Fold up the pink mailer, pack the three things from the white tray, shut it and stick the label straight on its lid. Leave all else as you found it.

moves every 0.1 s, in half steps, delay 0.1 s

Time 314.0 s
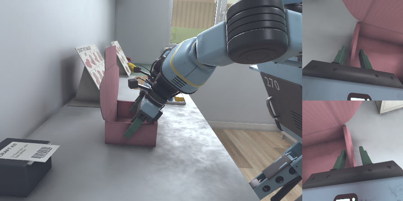C515 R484574483444583501501500600040e549521552 L485574423444583501502500600040e545495359

hold
R500460500498500487500 L497462497498498487500
R502422507499500474500 L499424491499498474497
R512424536499500472500 L524422475500500470500
R526454569499502474503e523464547 L556448452499500472500
R537478592499504480500 L576468436499498478500
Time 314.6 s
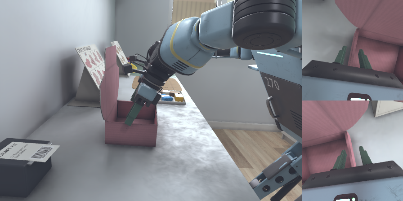C515 R485562486457590500501500600040e548515553 L487562420457590500501500600037e548487357

R543494605499504485505 L587482430500498481497
R544504607498504487500 L591490425500498483500
R544504607500504487500 L592492423500500483497e560488422
R543504609500504487500 L594492423500500483500
R543502609498506487504e568486559 L594492423498498482500
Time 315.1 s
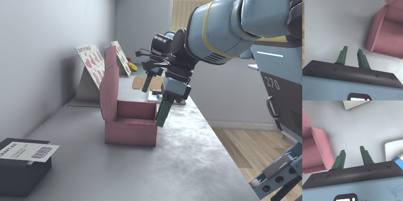C515 R496560514471596501504501600045e563512572 L510556401474596501500499600031e561482336

R545502610498506487500 L594492423498498482500
R544502607498504487500 L592492423500498483496
R544502607498504487500 L592490423500498483500e590538428
R543502609500504487503 L594490423499500480500e592552435
R543502609500504487500 L594492423498500482500e600550443
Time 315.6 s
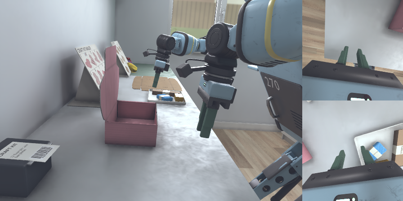C515 R508560545482598500509502600049e583509587 L536553380489599501499499600027e584487316

R544502607498506487500 L586492427499498485500
R544502607500506487500 L552494455500498489500
R543502609500504487504 L518500485498500495497
R541502611498504487500
R540502602500504487500
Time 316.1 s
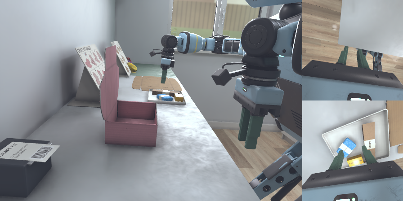C515 R520561575494600500513501599056e598507593 L553551366500600501499499600024e603497306

R527500561
hold
R500502500501500498500
R498502499
hold
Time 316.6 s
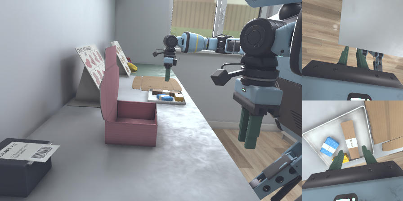C515 R525561589500600500515500599056e603507594 L553552366500600500499500600024e602496306

hold
hold
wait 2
R498498499
hold
hold
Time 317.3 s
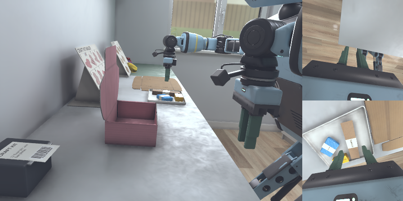C515 R525561589500600500515500599056e602507594 L553552366500600500499500600024e602496306

hold
R499534496
R498568493
R499580496
R500574500499502502500
R500558500
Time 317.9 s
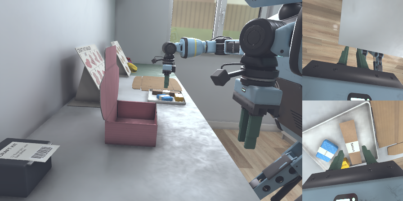C515 R525575588500600500515500599056e601510594 L553552366500600500499500600024e602496306

R500540500500500500474
R500520500
hold
hold
R500494500
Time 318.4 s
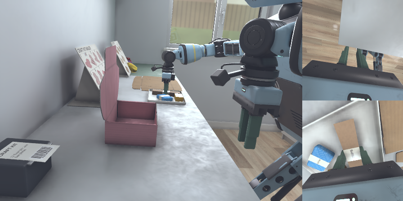C515 R525582588500600500516500599040e600511593 L553552366500600500499500600024e602496306

R500460500
R499420497
R495406483500494500500
R491412465500486500500
R482434432500474500500e476486496
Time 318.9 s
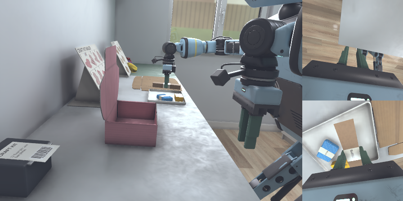C515 R524568587500600500514500599039e602509594 L553552366500600500499500600024e602496306

R476454402500464500500e459488489
R473466386500458500500
R475474382498458499500
R473476382498458499500
R473476382500456500500
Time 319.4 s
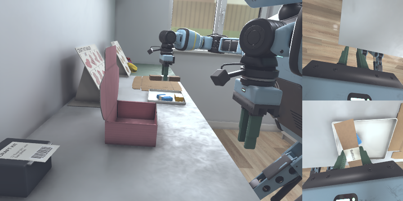C515 R519555561500600500481500598039e590507590 L553552366500600500499500600024e602497306

R473476382500456500500e423492459
R473478382500456500500e422490452
R472484383500456500500e424494447
R473490382498458499500e423496438
R473498382498458499500e426500433
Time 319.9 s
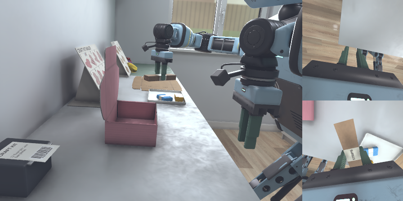C515 R511549528500600500442500581039e569506578 L553551366500600500499500600024e602497306

R473508382500456500500e429502425
R473514382499456502500e435504421
R473518382499456502500e441508417
R473522382500458500500e444508407
R473522382500458500500e449506401
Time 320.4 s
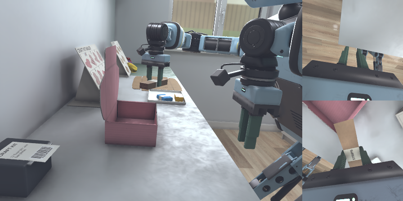C515 R504551495500600500414500550039e550506556 L553552366500600500499500600024e602497307

R473520382499456502500e457504397
R472520383499456502500
R470520383497458501500
R474520390497462501500
R484512433499476502500
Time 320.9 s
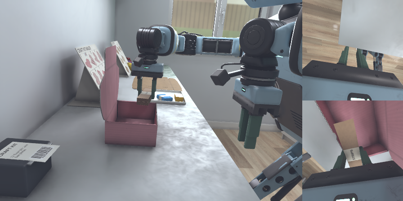C515 R497557462501600500401501511039e539508526 L553552366500600500499500600024e602497307

R495504479
hold
hold
hold
hold
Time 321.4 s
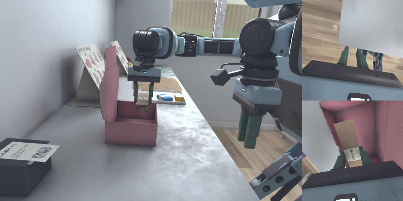C515 R495558453500600500400500501039e538509518 L553552366500600500499500600024e602497307

R498530499
R498560499
R500572500e503530499
R498568499
R498560499
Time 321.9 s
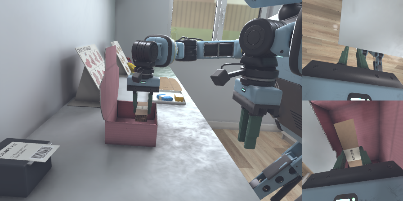C515 R495569453500600500400500501039e538514517 L553552366500600500499500600024e602497306

R500552500500498500500
R500538500
R500528500500500500512
R500516500
hold
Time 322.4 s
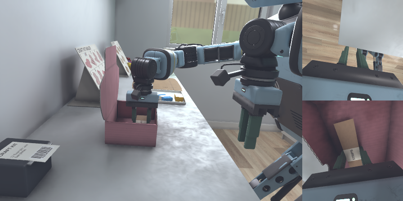C515 R495582453500600500400500500039e539521516 L553552366500600500499500600024e602496306

hold
hold
hold
R500490500
R500454500
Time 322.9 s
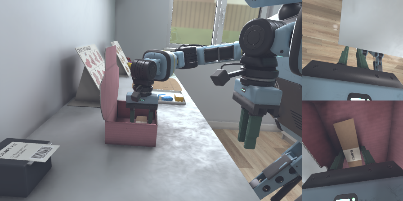C515 R495583453500600500400500500051e539521516 L553552366500600500499500600024e602496306

R501416503500502500503
R507404517499508502500e495448530
R516414538499514502508e501454551
R528440570497526501500e510470584
R540462595496538501508
